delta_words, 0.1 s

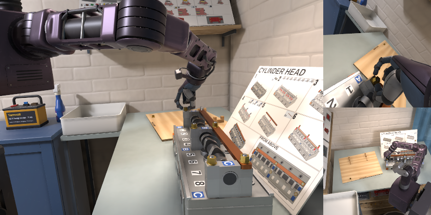R 76 164 710, 0 100 0, -34 0 94, 6, tips 7 25 90, 23 51 92, 5 37 58, -8 34 53, -17 33 48. Base. Camera 294, -1 21 98, 100 5 0

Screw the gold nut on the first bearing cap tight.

R right 0 close 6t501506499i499493499m500500500r500500499l500500500 B500500500
